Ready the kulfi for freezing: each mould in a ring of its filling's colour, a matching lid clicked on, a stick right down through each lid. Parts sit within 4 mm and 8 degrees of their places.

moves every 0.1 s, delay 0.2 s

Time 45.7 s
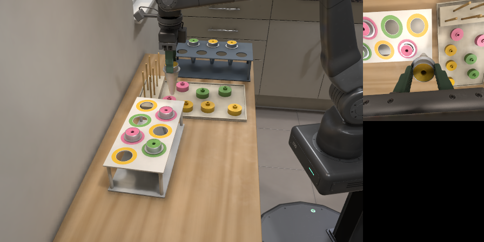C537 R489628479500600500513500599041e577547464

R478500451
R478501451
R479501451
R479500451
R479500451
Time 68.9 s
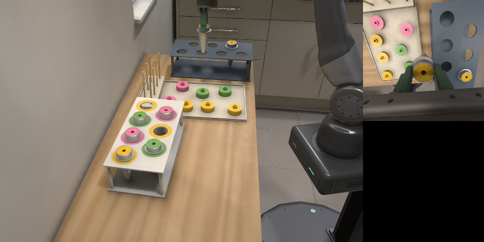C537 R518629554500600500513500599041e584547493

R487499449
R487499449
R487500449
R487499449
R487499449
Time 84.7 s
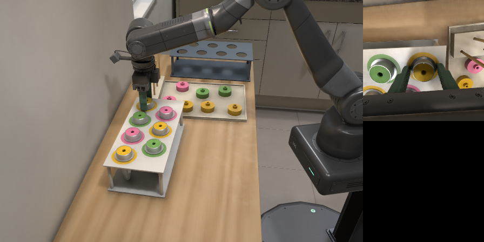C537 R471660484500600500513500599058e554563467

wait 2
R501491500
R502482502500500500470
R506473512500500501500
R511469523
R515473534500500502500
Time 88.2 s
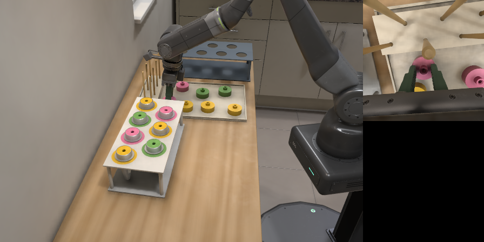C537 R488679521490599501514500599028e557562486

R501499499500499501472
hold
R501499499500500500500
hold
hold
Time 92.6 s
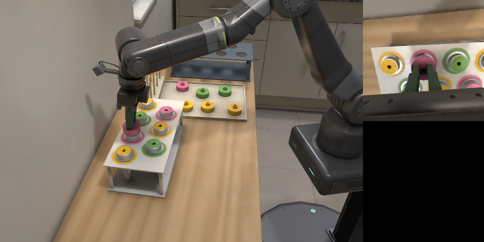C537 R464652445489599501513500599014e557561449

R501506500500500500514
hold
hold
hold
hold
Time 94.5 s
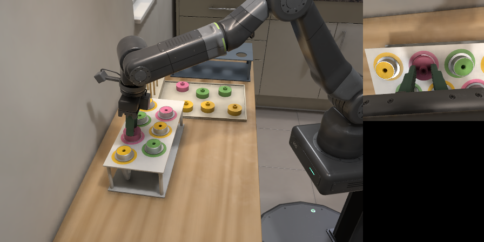C537 R464656445489599501513500599028e556563449

R504486505
R507475512
R514480526500500500500
R521492539500500499500
R524498545500500498500
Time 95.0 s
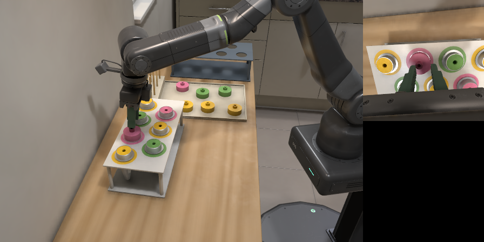C537 R468649450490599501513500599028e561558452

R525500547500500498500
R525501547500500497500
R525501547500500497500
R525502547500500498500
R525504547500500498500
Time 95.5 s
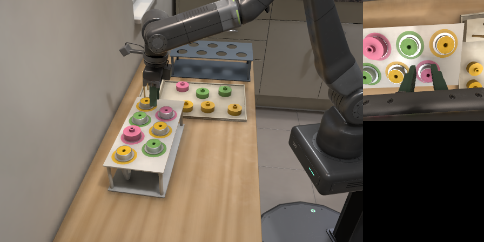C537 R484649478494600500513500599028e569551463

R524508546500500497500
R524514544
R523521542501500498500
R521527539501500498500
R518532534
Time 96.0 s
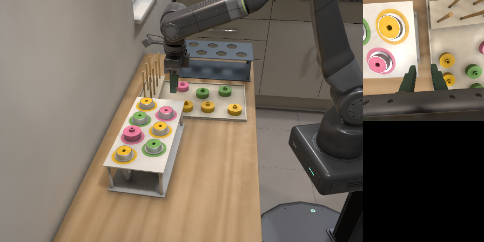C537 R497657502498600500513500599028e573549473

R516533528500500499500
R511527518
R505519509
R503509502
R502502500
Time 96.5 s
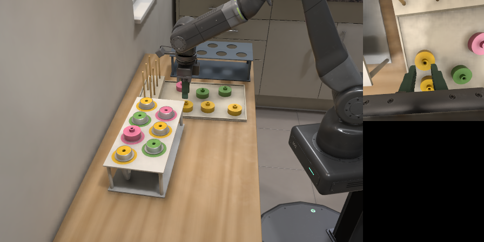C537 R503671513500600500513500599028e567553481

hold
hold
R500505499
R501510499
R501513500
R501512500
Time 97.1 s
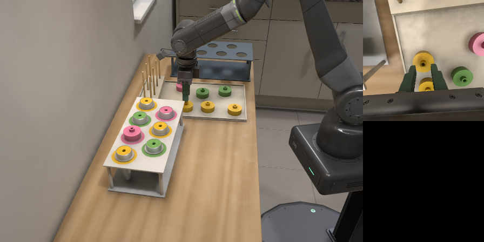C537 R503674513500600500513500599028e566555481

R501510499
R501505499
hold
R501500500
R501500500500501500472
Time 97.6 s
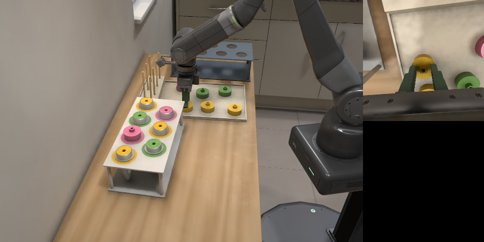C537 R503679513500600500513500599028e563556482

hold
R501499499500500500500
hold
hold
hold
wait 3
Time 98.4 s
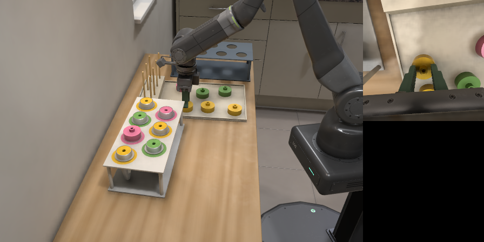C537 R503679513500600500514500599028e563557482

hold
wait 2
R501492500
R501482499
R500469496
R498459492
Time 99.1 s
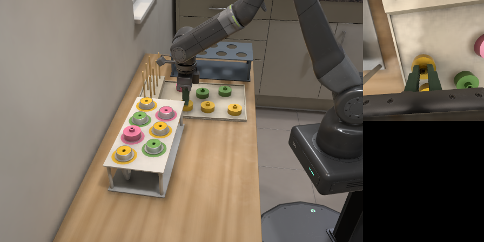C537 R503676513500600500514500599015e565555481

R494455484
R490457477
R486463469
R484470463
R482477459
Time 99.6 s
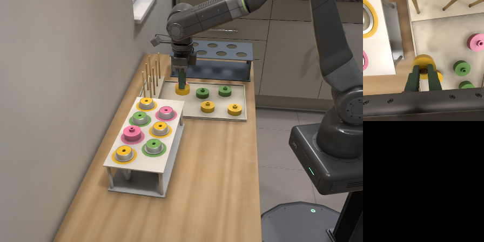C537 R498653503500600500514500599015e574549475

R481482457
R480487455
R480492454
R480496454
R479498454
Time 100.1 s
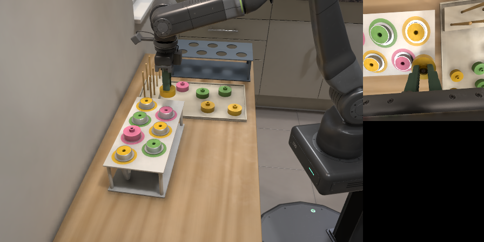C537 R486645480500600500514500599015e570550465

R479499454
R479499454
R479499454
R480500454
R480500455
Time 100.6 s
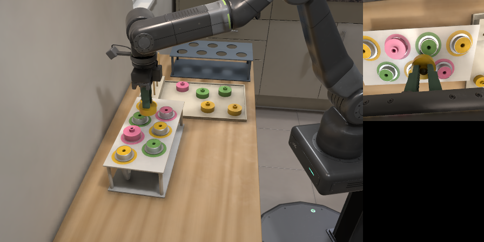C537 R471644452500600500514500599015e561558454

R479499455
R480499456
R482500459
R487500470
R492499482
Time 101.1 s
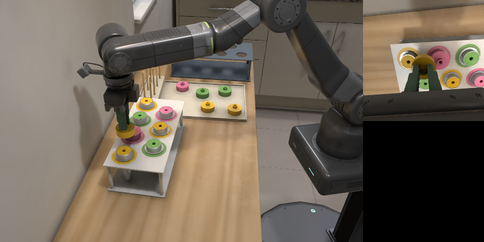C537 R460644430500600500514500599015e550570442

R497499492
hold
hold
hold
hold
hold
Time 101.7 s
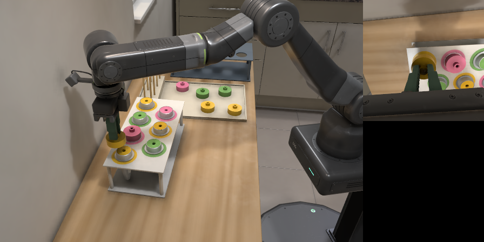C537 R457644425500600500514500599015e548573439

R500499502
hold
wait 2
R507503500
R512507500
R512511500
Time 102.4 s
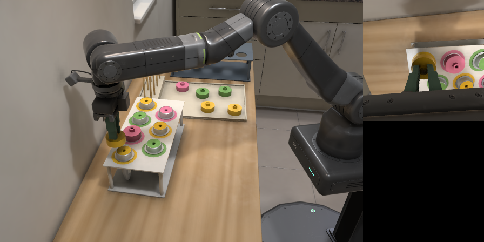C537 R458645426500600500514500599015e549572440

R508514500
R504516500
R502514500
R501511500
R501508501500500500513
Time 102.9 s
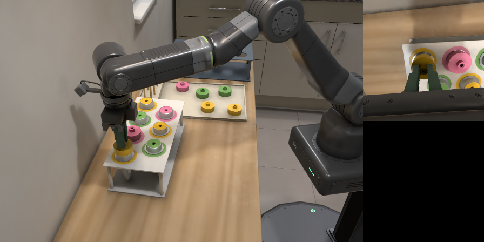C537 R461653425500600500514500599015e550571439

R501504501
hold
hold
hold
hold
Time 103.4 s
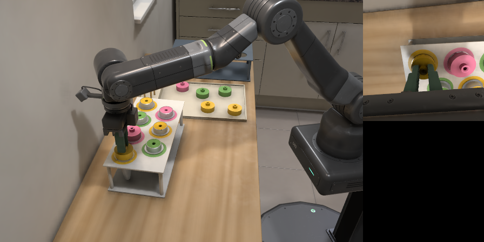C537 R461655425500600500514500599028e550572439

hold
R501501500
R501503500
R501505500
R501507500
R501509500
R501512500
R501513500
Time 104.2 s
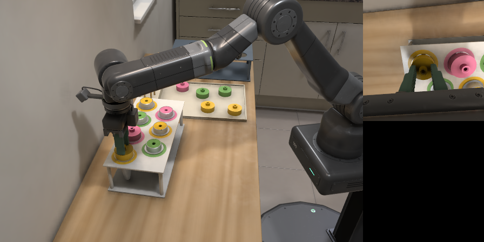C537 R461656425499600500514500599028e549572439

R501515500
hold
hold
R501507500
R501498501
R504486505
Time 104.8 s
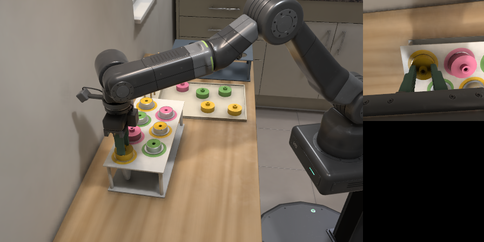C537 R461656425500600500514500599028e549572439

R508474512
R518477525
R525488538
R528495544
R529497545
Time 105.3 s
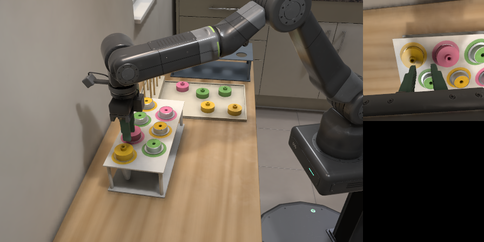C537 R468648435500600500514500599028e557563445

R530497545
R530496546
R530497546
R530498545
R530501545
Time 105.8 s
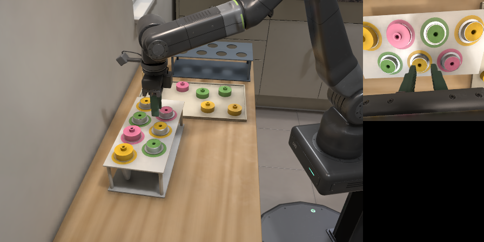C537 R487646462500600500514500599028e571551457

R529506544
R529511543
R528516543
R527521541
R526524539
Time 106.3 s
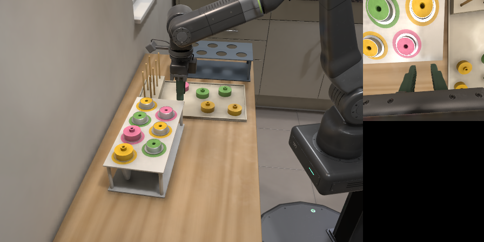C537 R504652485500600499514501599028e580545467

R526526538
R526527538
R525527537
R523526535
R518519526
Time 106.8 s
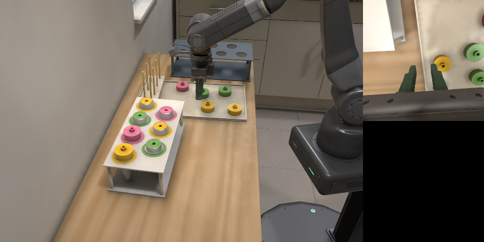C537 R517666504500600499514501599028e580546475

R512511516
R506505507
hold
hold
hold
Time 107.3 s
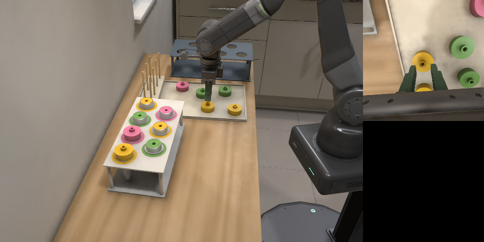C537 R523672512500600500514500599028e579547480

hold
hold
R501499498
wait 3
R500505500
R500511500
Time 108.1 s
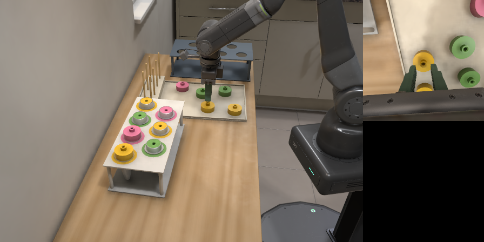C537 R523672512500600500514500599028e579547479

R501514499
R501513499
R501509500
R501505500
hold
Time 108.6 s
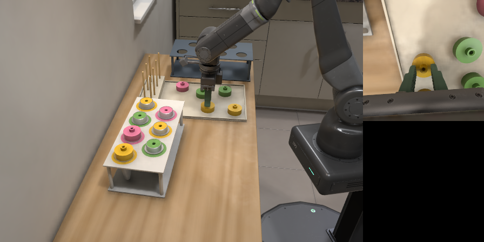C537 R523679512500600500514500599028e574549481

R501500499
R501500499500500500472
hold
hold
hold
hold
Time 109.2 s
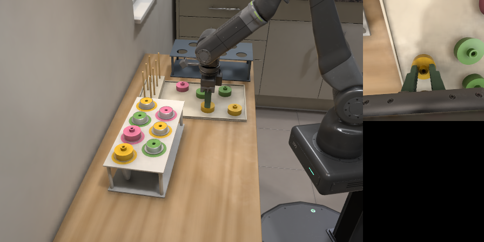C537 R523679512500600500514500599015e573550481

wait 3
R501491499
R499482497
R494471489
R489463480
R484460473
R482462469
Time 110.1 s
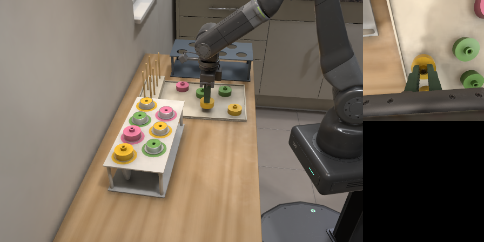C537 R519668507500600500514500599015e580546477

R480466466
R478468464
R476473462
R475478460
R474485458
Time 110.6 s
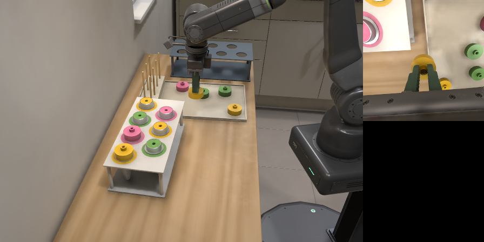C537 R507649489500600500514500599015e584544469

R473491456
R473495456
R473498456
R474500457
R475500460
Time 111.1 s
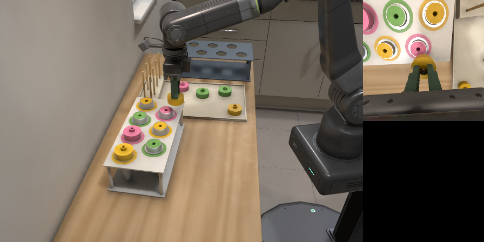C537 R492645468501600500514500599015e574548460

R482499470
R489499481
R495499492
hold
hold
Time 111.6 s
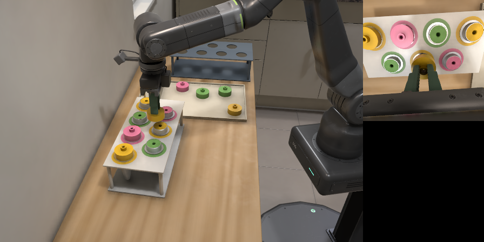C537 R480645452500600500514500599015e567553454

hold
R501499500
hold
R504501500
R509505500
R510509500
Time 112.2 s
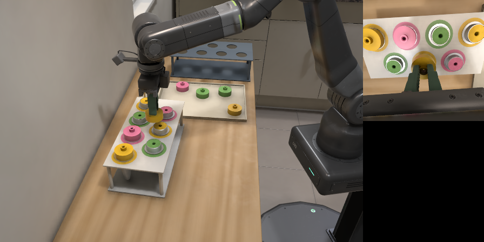C537 R481645452500600500514500599015e567553454

R508512499
R505515499
R503515500
R502513501
R501510501
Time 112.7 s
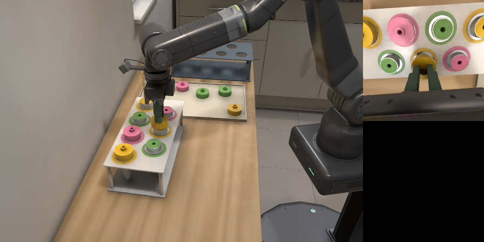C537 R484652451500600500514500599015e567553453

R501506500500500501514
hold
hold
hold
hold
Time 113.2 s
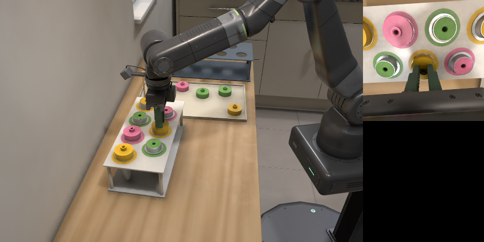C537 R484655452499600500514500599015e567554453

hold
R501500500
R501502500
R501504500
R501506500
R501508500
R501510500
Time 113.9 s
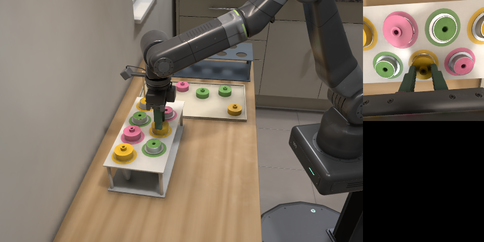C537 R484656451499600500514500599029e566554453

R501511500500500499500
R501513500
hold
R501514500
hold
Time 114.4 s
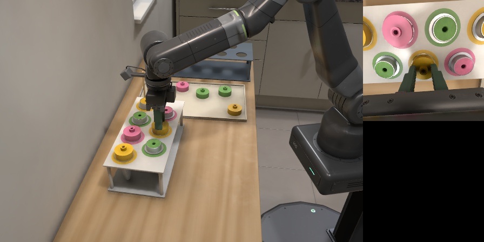C537 R484656452499600500514500599029e566554453

hold
R501506500
R501497501
R505486504
R511476509
R522482520
R531495530
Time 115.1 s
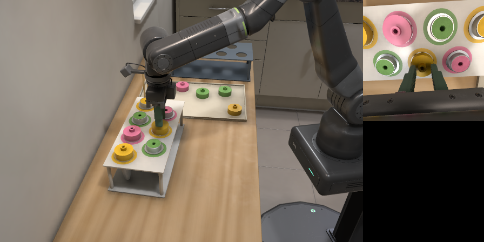C537 R486651453500600500514500599029e570552454

R536504535
R537509536
R537512536
R537514535
R537516535
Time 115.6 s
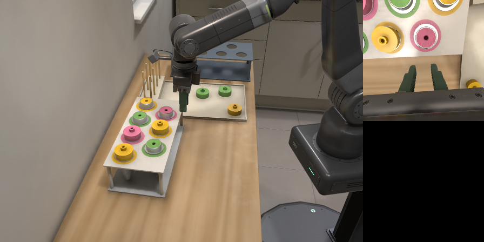C537 R505653471500600500514500599029e583544462

R537517535
R536517535
R536517535
R536517535
R536517534
